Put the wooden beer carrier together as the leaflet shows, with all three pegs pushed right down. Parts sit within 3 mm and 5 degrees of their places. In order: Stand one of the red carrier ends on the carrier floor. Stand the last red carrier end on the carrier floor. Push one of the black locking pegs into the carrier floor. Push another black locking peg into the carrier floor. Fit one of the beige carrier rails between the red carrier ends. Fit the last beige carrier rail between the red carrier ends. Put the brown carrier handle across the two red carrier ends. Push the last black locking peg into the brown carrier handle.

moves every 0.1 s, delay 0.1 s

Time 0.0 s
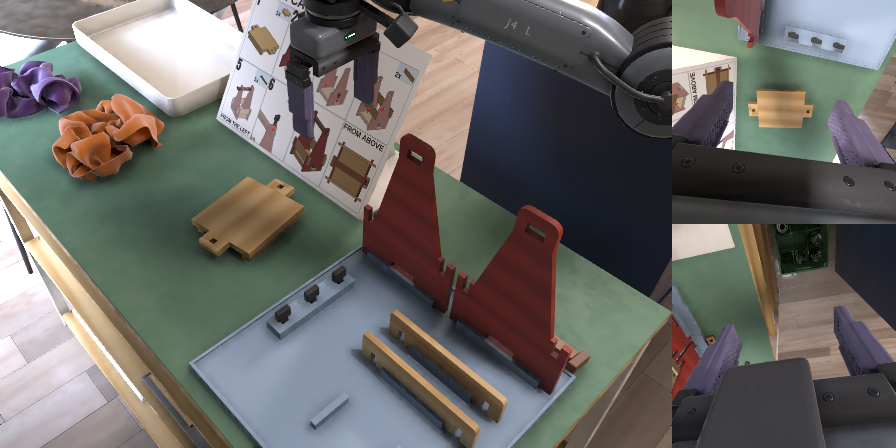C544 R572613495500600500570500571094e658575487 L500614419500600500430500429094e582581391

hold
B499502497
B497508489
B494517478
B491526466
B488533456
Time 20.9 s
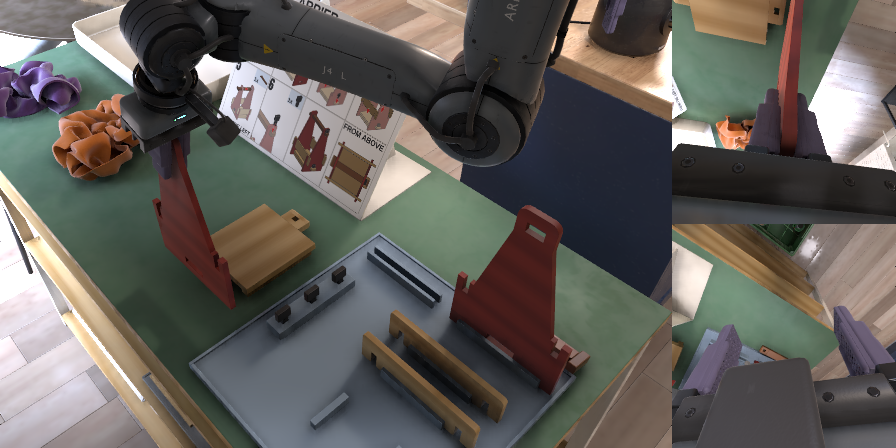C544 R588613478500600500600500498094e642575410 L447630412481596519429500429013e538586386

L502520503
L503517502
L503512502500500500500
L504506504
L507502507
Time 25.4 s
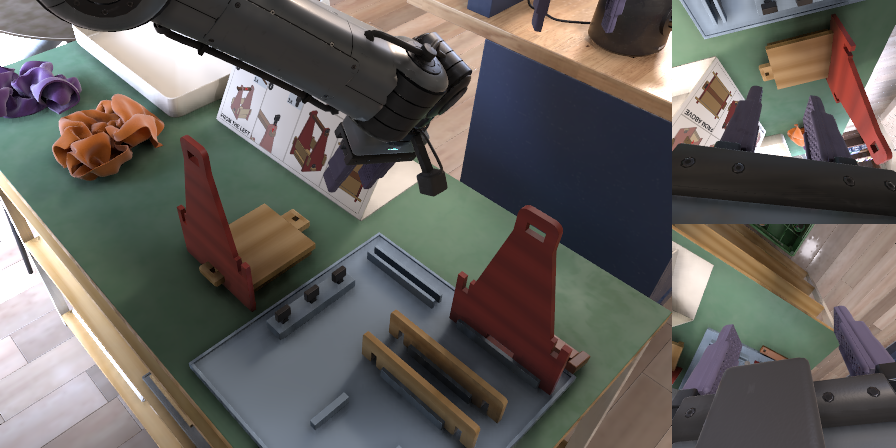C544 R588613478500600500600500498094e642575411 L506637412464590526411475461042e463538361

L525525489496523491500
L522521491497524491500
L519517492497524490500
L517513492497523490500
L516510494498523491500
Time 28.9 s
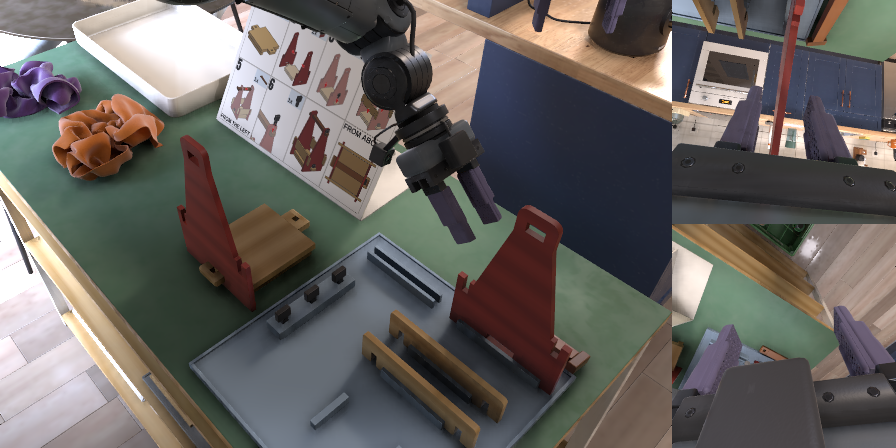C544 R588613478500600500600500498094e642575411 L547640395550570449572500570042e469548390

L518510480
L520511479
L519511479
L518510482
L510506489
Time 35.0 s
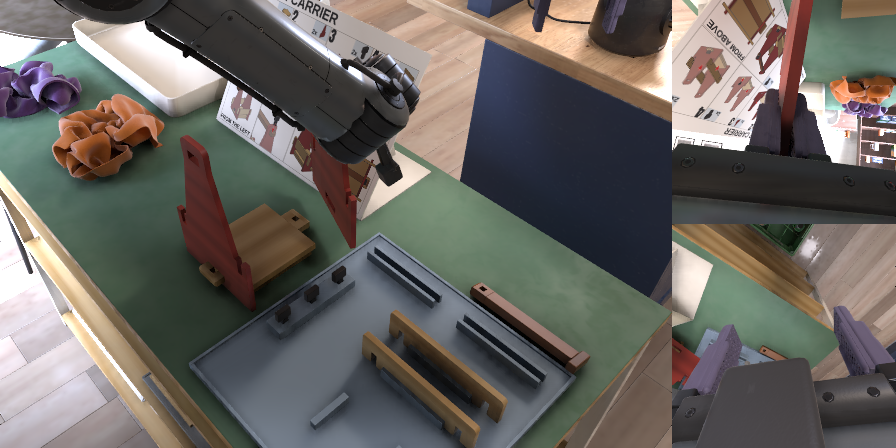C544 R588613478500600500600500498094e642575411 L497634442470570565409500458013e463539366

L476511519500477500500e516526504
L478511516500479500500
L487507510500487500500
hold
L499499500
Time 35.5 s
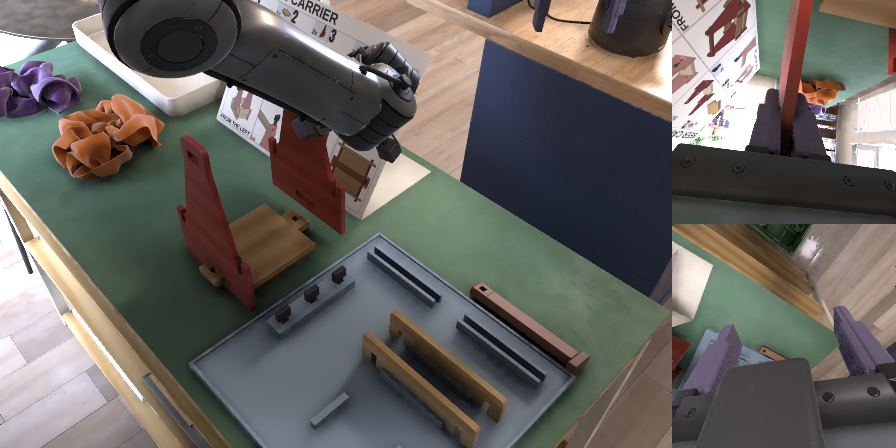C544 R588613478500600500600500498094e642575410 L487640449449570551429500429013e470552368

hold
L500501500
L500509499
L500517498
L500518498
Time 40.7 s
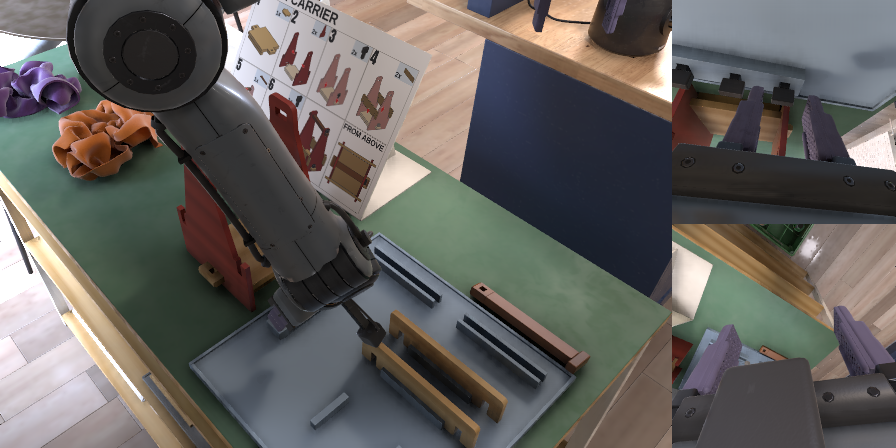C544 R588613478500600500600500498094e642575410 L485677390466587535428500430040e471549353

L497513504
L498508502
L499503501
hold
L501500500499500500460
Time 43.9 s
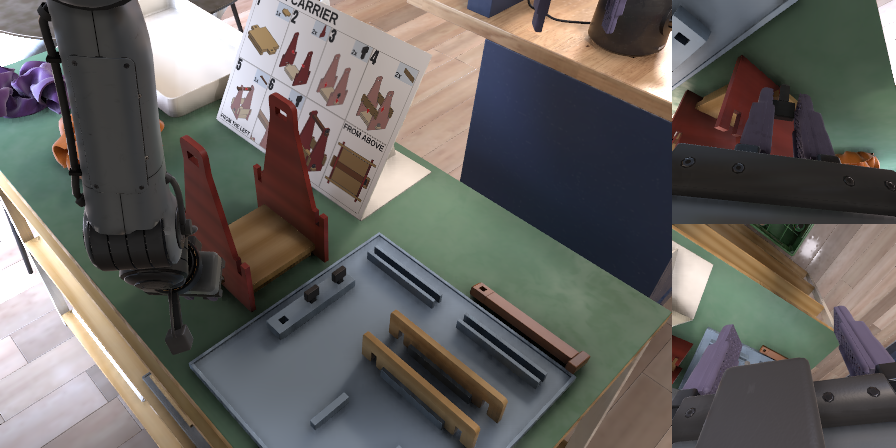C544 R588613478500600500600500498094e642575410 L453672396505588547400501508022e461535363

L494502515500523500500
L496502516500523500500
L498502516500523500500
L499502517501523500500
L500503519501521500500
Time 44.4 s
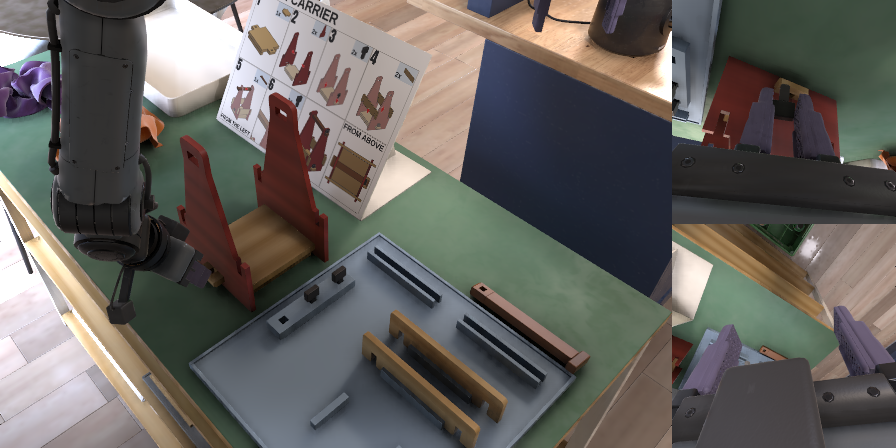C544 R588613478500600500600500498094e642575411 L450673404525588541413501550022e463540369

L499503518500519500500
L499502511500512500500
hold
hold
hold
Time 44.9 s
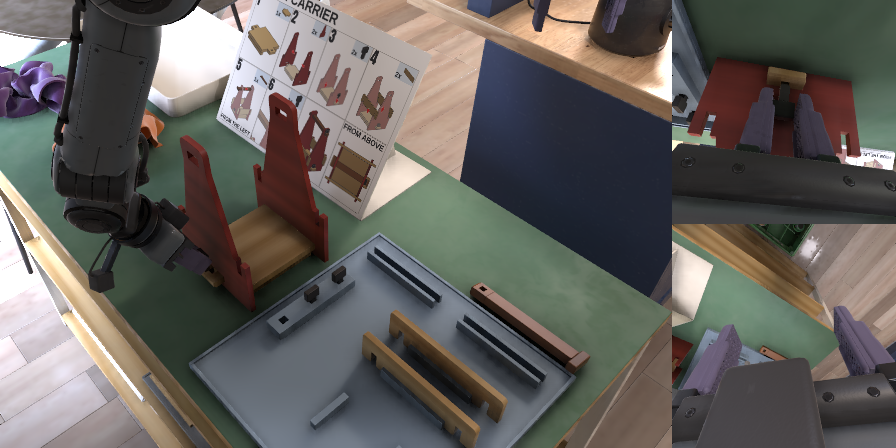C544 R588613478500600500600500498094e642575411 L449674411535587534430500572022e465545376

hold
L501501502
L502502503500500501500
L503503504501500501500
L503503503
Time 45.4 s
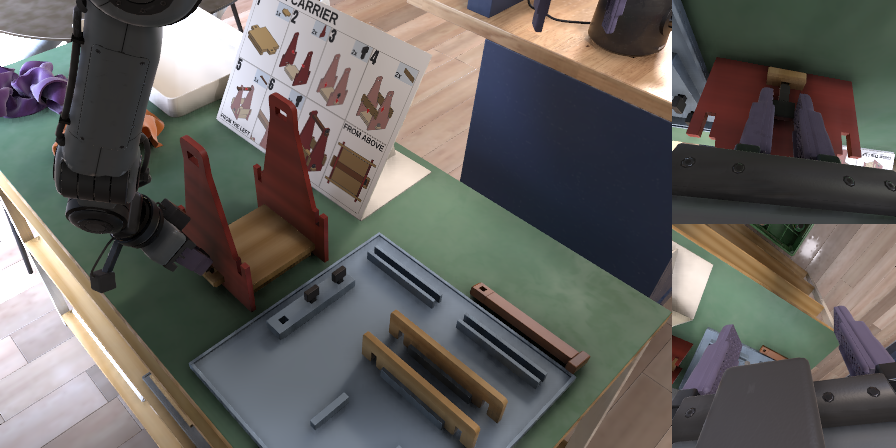C544 R588613478500600500600500498094e642575410 L450674411535588534430500572022e465545376

L503504503
L503504503
L502505502501500501500
L500505500
L500505500500500500500
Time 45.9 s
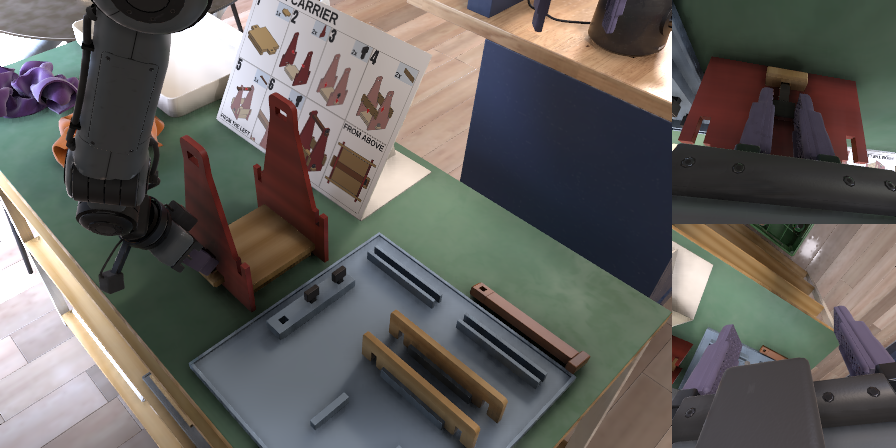C544 R588613478500600500600500498094e642575410 L451677413534587535430498571022e467547376

L500506500
L500506500
L500506500
L500506500
L500506499
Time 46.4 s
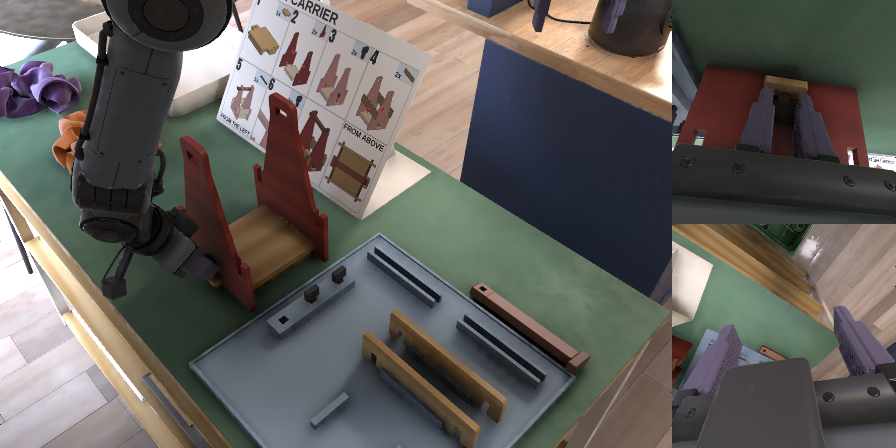C544 R588613478500600500600500498094e642575410 L451680413534587535430498572022e469551377

L500505500
L500504500
L500503500
hold
hold
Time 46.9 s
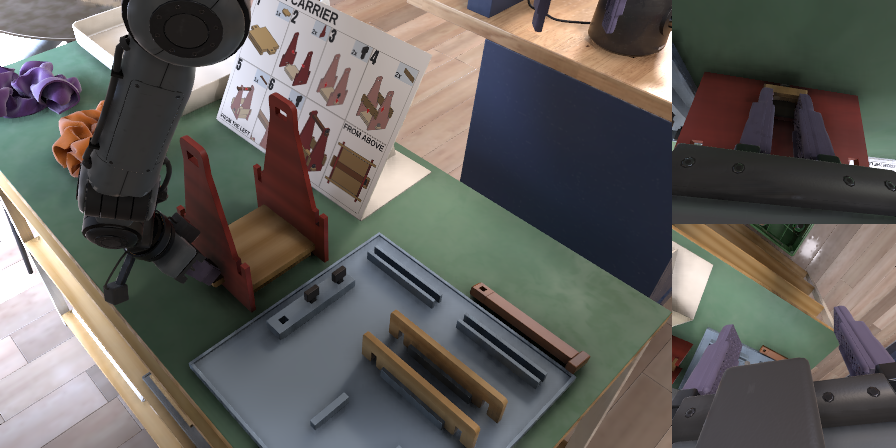C544 R588613478500600500600500498094e642575410 L451682413534587535430499572022e472555377

L500500500
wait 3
L500500500500500500515
L500500500500500500513
hold
hold
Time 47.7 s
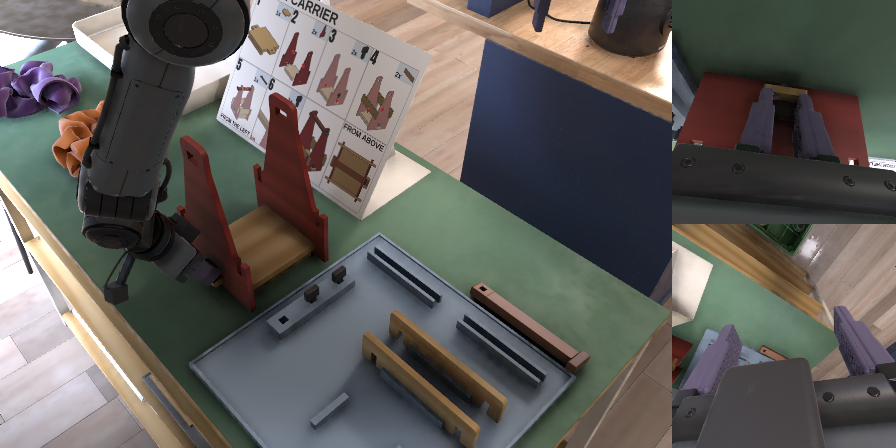C544 R588613478500600500600500498094e642575410 L451682413534587535430498571022e472554377

hold
hold
hold
hold
L496487496
L493474492500500501500
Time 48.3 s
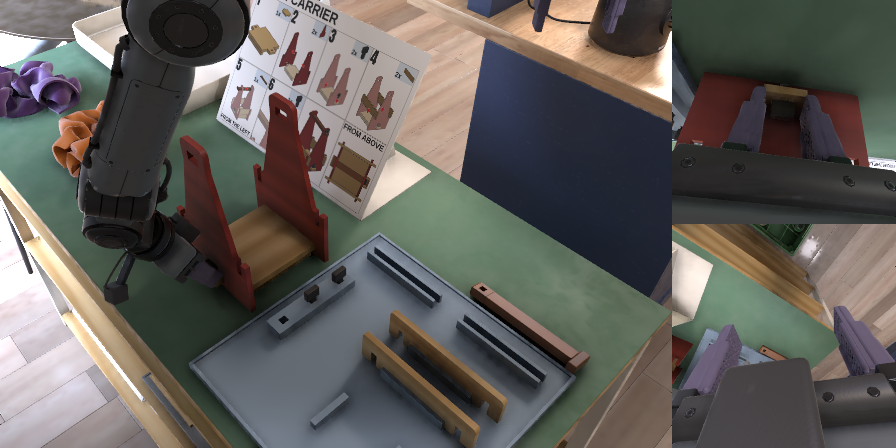C544 R588613478500600500600500498094e642575410 L451682413534587535430499571035e472554377

L489468487500504505500
L493468484500510508504
L498472480500514511500
L503477477501516513500
L510482475501517514500
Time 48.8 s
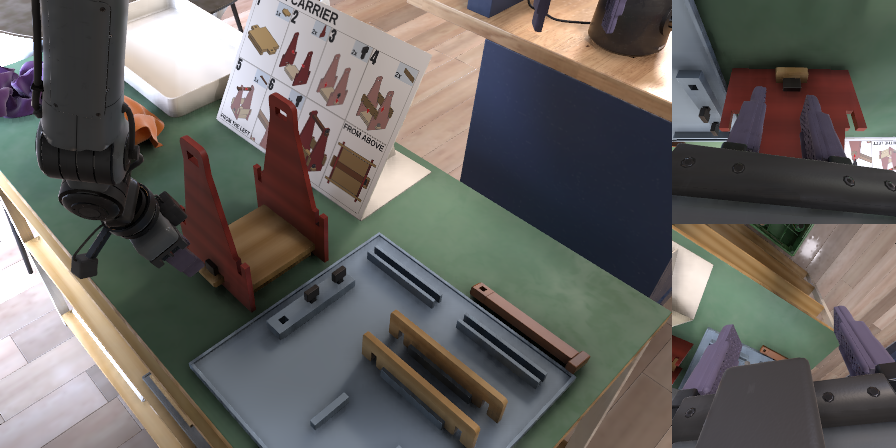C544 R588613478500600500600500498094e642575410 L448665404526592530443489582035e459531374

L516486476500518515500
L522490478500518515500
L527494479501517515500
L531499482501517515500
L534503485501517515500
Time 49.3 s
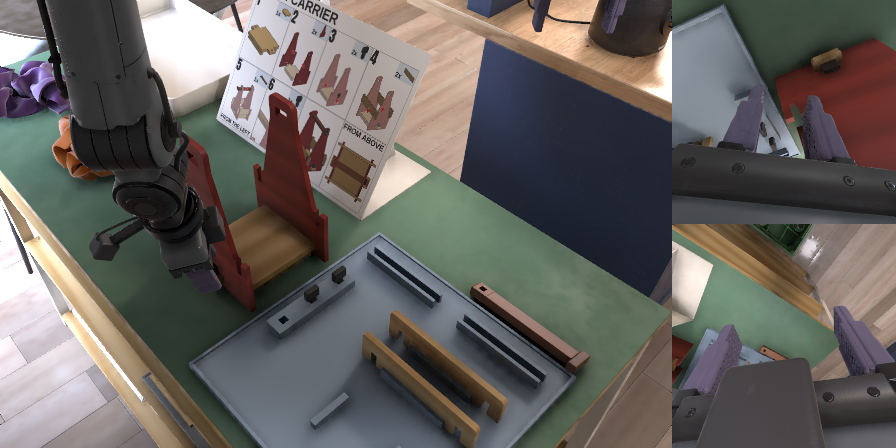C544 R588613478500600500600500498094e642575410 L460659392507597525478477595039e455516374

L537506491501517515500
L538509495501517516500
L537511500501517516500
L537512504501517516500
L535512509501516516500
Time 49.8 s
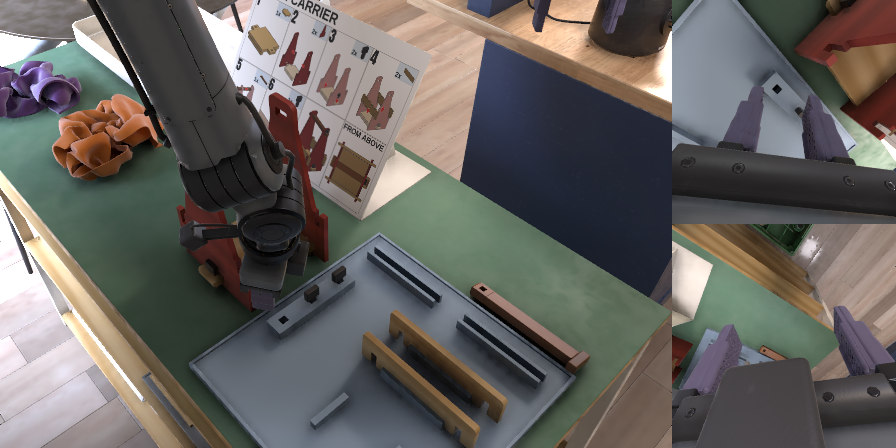C544 R588613478500600500600500498094e642575411 L480664390486595527518476595039e457525372

L533512512502516516500
L530511515502517516500e519541501
L529510517501517517500
L527508520501516517500
L526507519501516516500
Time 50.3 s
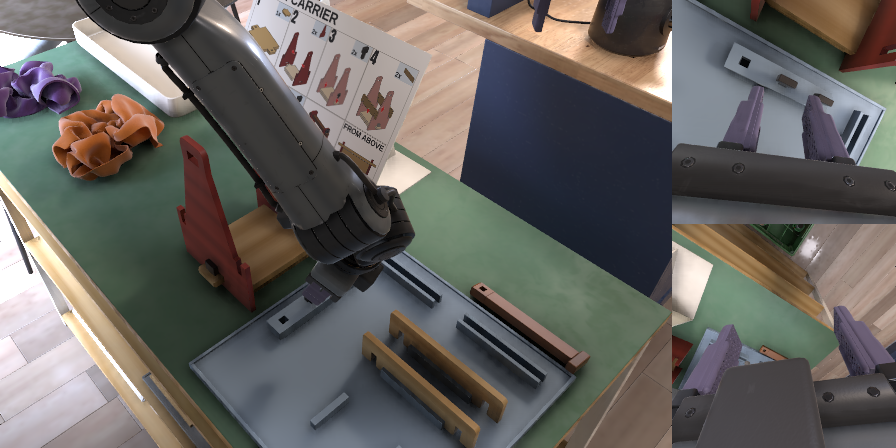C544 R588613478500600500600500498094e642575411 L497669398467588535553486584039e466547372

L523506520501516516500
L520504519501514515500
L512502512501508509500
hold
hold
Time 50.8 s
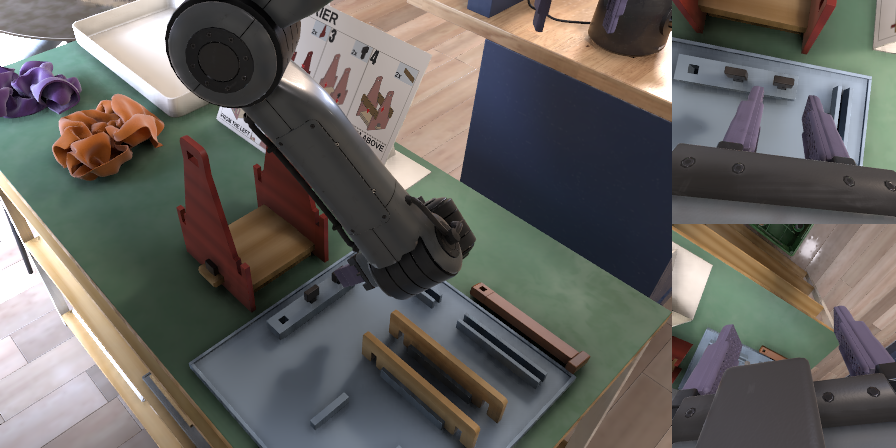C544 R588613478500600500600500498094e642575411 L507672407457579544572500570039e480564376

L500500500
L500501501
L497508502
L494514504
L494515506
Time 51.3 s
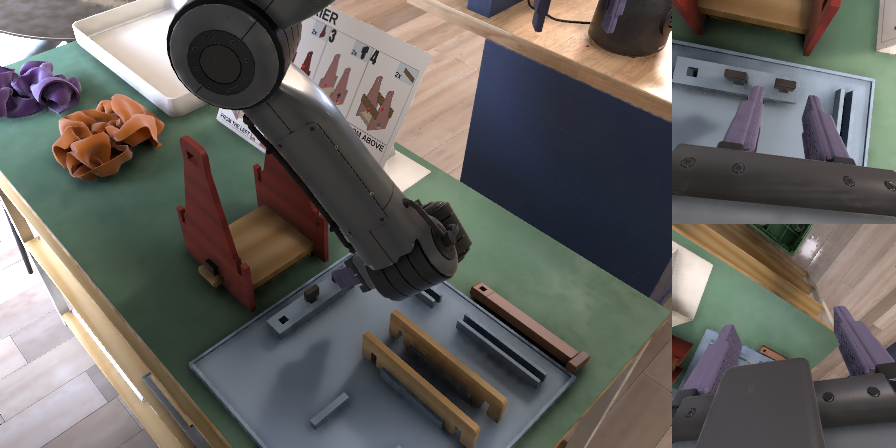C544 R588613478500600500600500498094e642575410 L506674407457579544571500570039e481564376

L495514506
L495514505
L495513504
L497508503
hold
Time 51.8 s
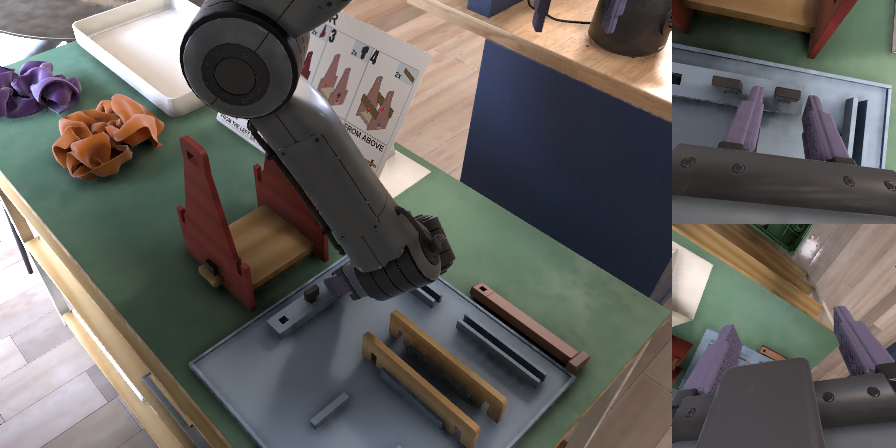C544 R588613478500600500600500498094e642575411 L503682410457579544571500570039e483566376

hold
L500500500500501500460
hold
hold
hold
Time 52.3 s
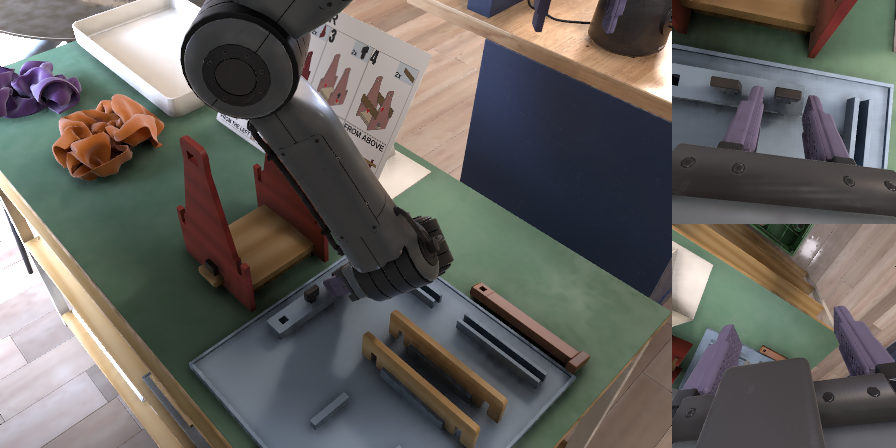C544 R588613478500600500600500498094e642575410 L503682410457579545572500569039e483566376

hold
hold
hold
hold
L500493500
L500487500
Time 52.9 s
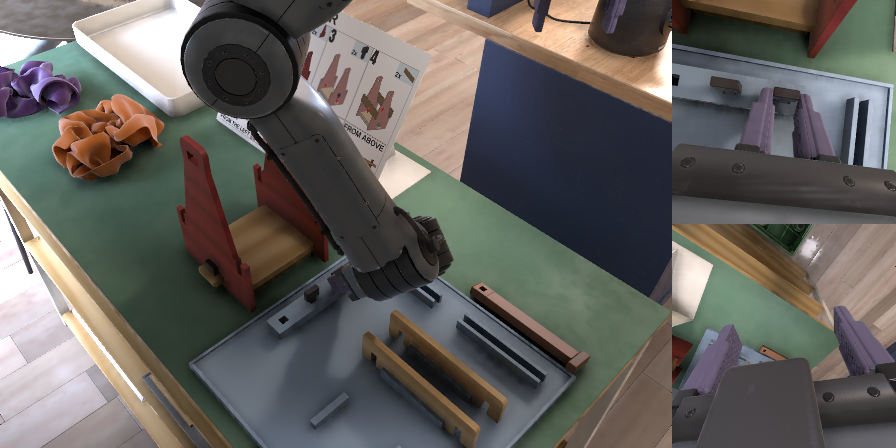C544 R588613478500600500600500498094e642575410 L503682410457579545572500569022e483566376

L500485500
L500487500
L500492500
hold
hold
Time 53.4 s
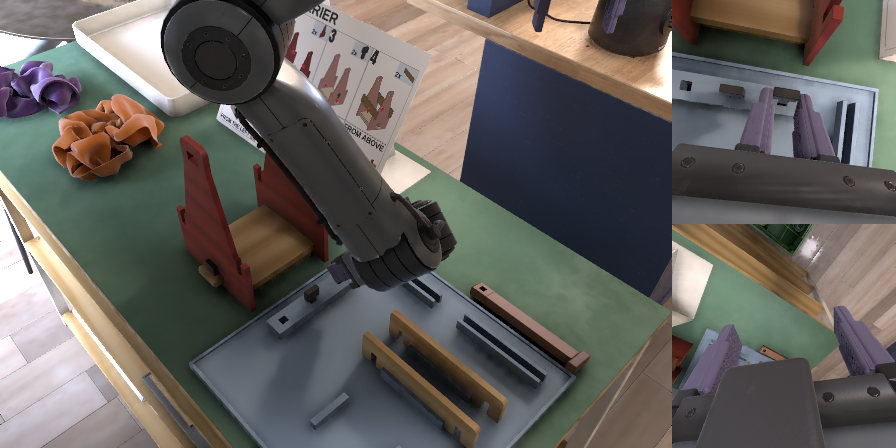C544 R588613478500600500600500498094e642575410 L503675410457579545572500569022e480563376

hold
L506496514499491499500
L511492527499483499500
L511490532499479499500
L508490528499477499500
L504490526500476500500
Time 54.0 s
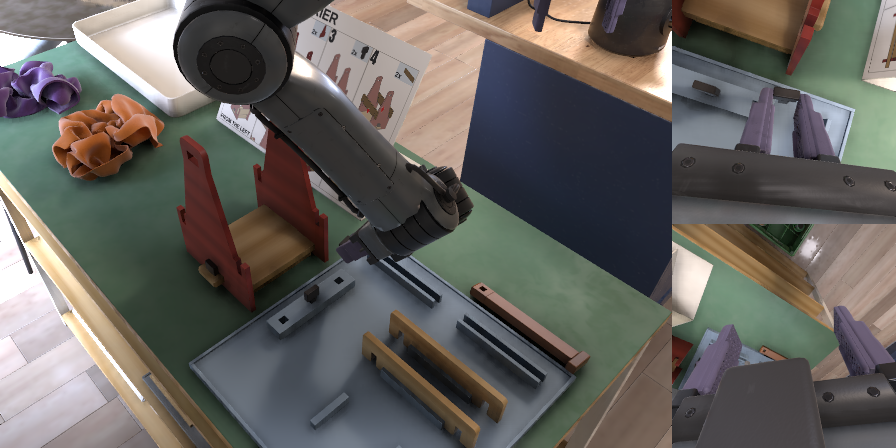C544 R588613478500600500600500498094e642575411 L506673420450580534556500583022e481564378

L502491524500476500500
L498492522499477500500
L494494519499477500500
L491496518500476500500
L490498517500476500500
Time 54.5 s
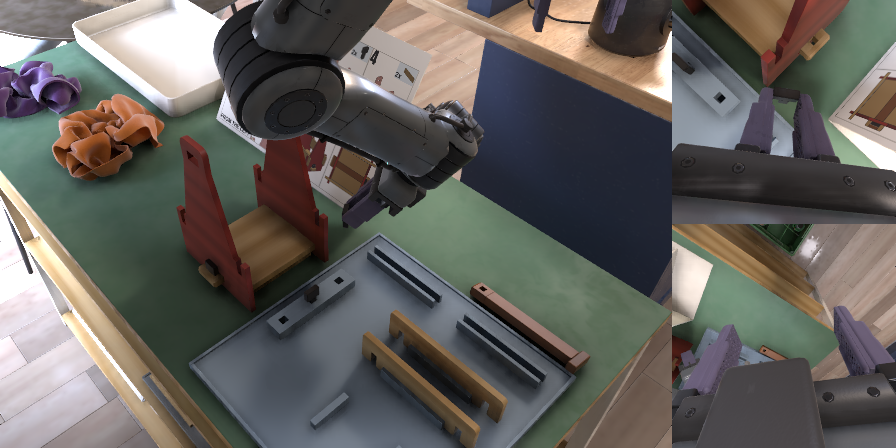C544 R588613478500600500600500498094e642575411 L505668432441580508514501599022e491572375

L488500517500477501500
L487502517500477501500
L485504516500477501500
L483506515500477501500
L481508514500477501500
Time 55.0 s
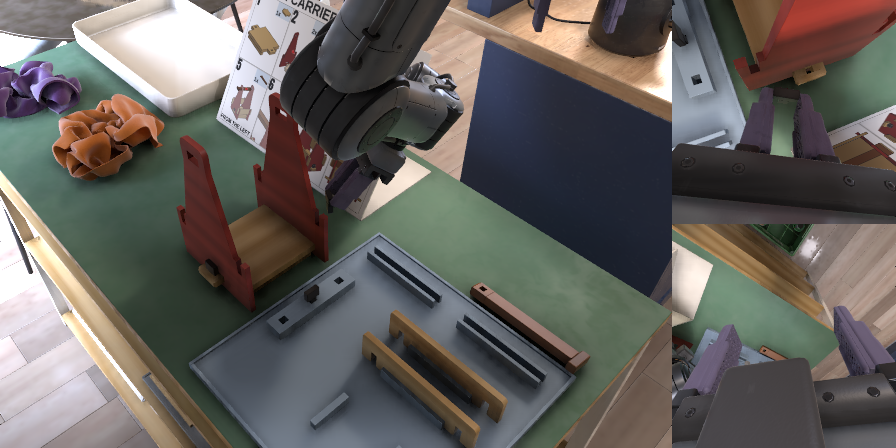C544 R588613478500600500600500498094e642575411 L498669441443580480468501595022e505580380

L480509513500477501500
L479509512500478501500
L481509510501481501500
L489505505501489500500
hold
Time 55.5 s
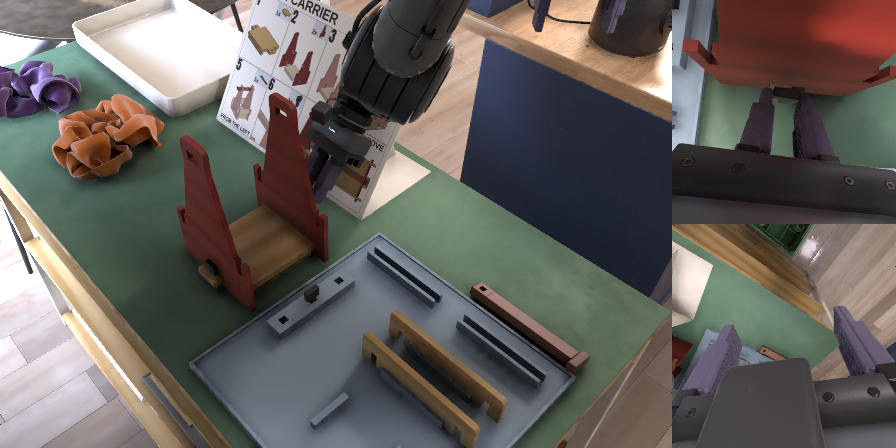C544 R588613478500600500600500498094e642575411 L487674448455579458432500573022e517581397

L499500499500500500500
hold
L500500501
L499502499
L498503497
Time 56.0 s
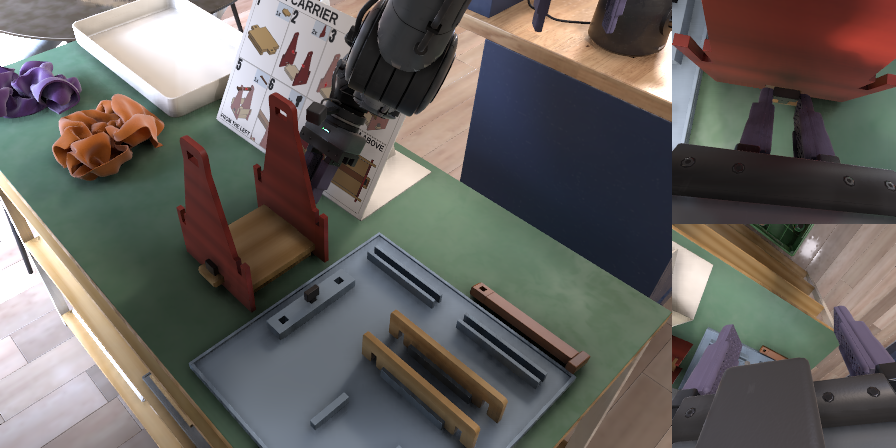C544 R588613478500600500600500498094e642575410 L486674448456579457430500571022e518581398

L497503496
L496503496
L496503497500500501500
L497504498
L499505499
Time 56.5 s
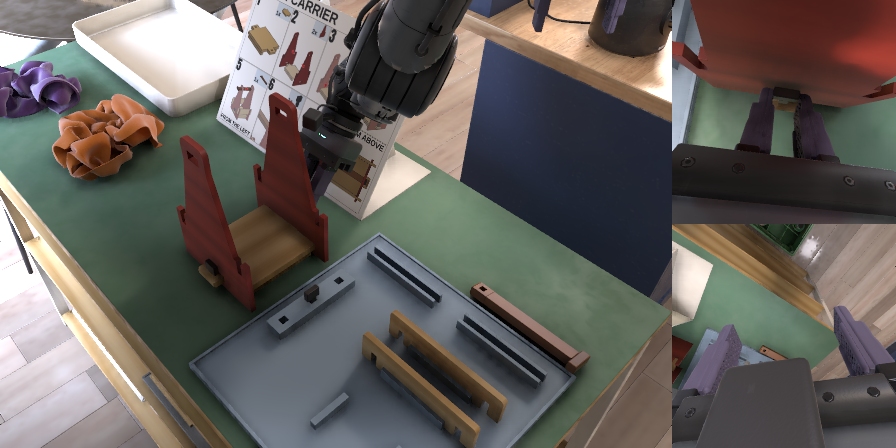C544 R588613478500600500600500498094e642575410 L484676446456579457430500571022e517581398

L500505499
L500505500
L500506500
L501506500
L501505500
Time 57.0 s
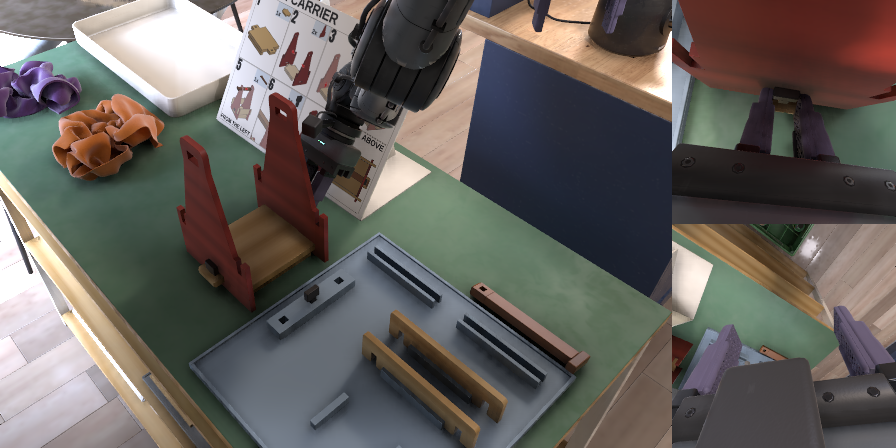C544 R588613478500600500600500498094e642575410 L484679445456579457430500571022e519581400

L500505500
L500506500
L500506500
L500505500
L500503500
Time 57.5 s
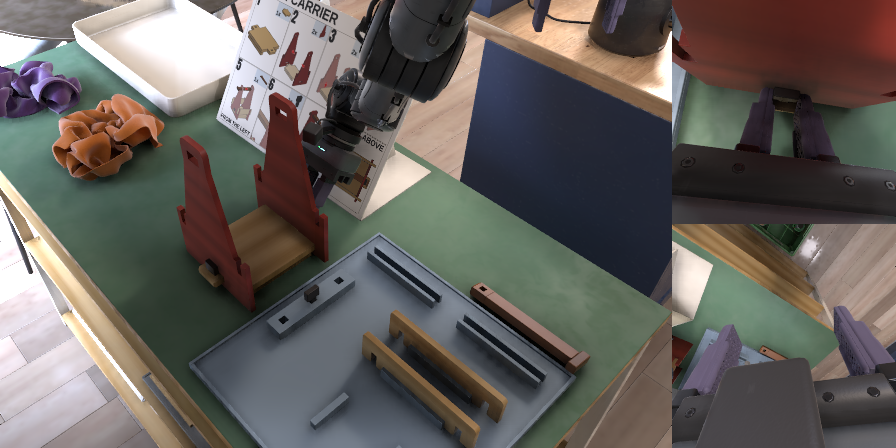C544 R588613478500600500600500498094e642575411 L484682445456578457430500571022e521580403

hold
L500500500
hold
hold
hold
